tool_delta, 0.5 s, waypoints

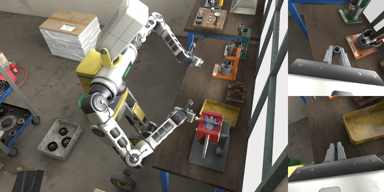R 142 1161 839, 38 64 67, 86 2 -51, 11. L 253 1133 1218, 59 65 48, 65 -3 -76, 21. Base. Camera 1989, -8 76 64, 100 10 0

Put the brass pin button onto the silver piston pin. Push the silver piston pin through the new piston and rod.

R538497459512537543489 L529511485483487446479 B500500500
